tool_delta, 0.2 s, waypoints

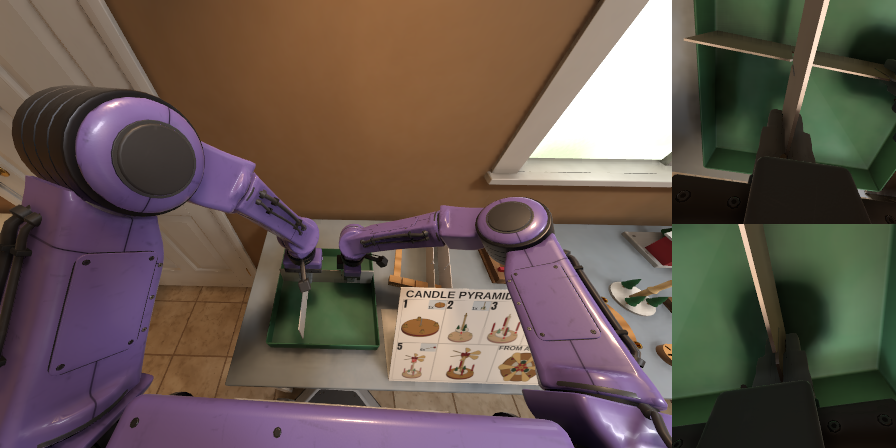R 49 695 345, 0 100 0, 3 0 100, 6. L -84 606 299, 0 100 -1, 100 0 -2, 6. Base. Camera 744, 0 77 64, 100 0 0

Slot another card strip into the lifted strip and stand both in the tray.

R500500500500500500494 L500501522500500500494 B500500500
